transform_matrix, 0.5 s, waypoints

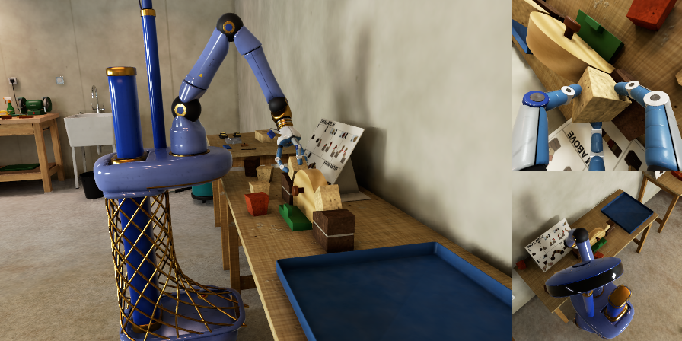R 433 -214 144, 12 -56 -82, -5 82 -57, 57, tips 0 -34 145, 33 19 146, -32 19 146. Base. Camera 56 -1462 453, 17 95 -24, 98 -19 -3
matrix: -0.992 -0.050 0.116 0.433 -0.107 0.823 -0.557 -0.214 -0.068 -0.565 -0.822 0.144; gripper: 0.057; thumb: 0.000 -0.034 0.145; index: 0.033 0.019 0.146; middle: -0.032 0.019 0.146
base: 0.000 0.000 0.000

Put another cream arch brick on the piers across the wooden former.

matrix: -0.990 -0.053 0.127 0.435 -0.116 0.820 -0.561 -0.216 -0.074 -0.570 -0.818 0.132; gripper: 0.042; thumb: 0.000 -0.017 0.139; index: 0.002 0.005 0.133; middle: -0.003 0.007 0.134
